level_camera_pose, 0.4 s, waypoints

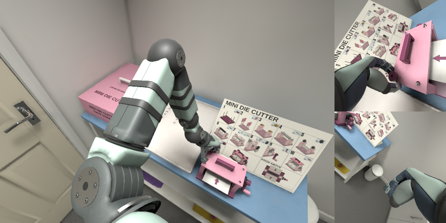R 515 510 -217, 0 100 -1, 55 1 83, 0, tips 18 37 68, 15 38 104, 5 37 62, -9 34 56. L 192 632 358, 0 100 1, -93 1 -38, 35, tips 13 -16 104, 20 -63 106, 5 -63 106, -8 -34 56. Base. Head 54 46. Camera 753, 0 72 70, 100 0 0
R629628196500600499555501583000t500500500i500500500m500500500r500500500 L548658340500600501407501462035t500500500i500500500m500500500r500500500 B500500500 E500500

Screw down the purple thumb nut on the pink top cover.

Rt501500500i499501500 L548658340500600501430500429026t500495500i500506500m500506500
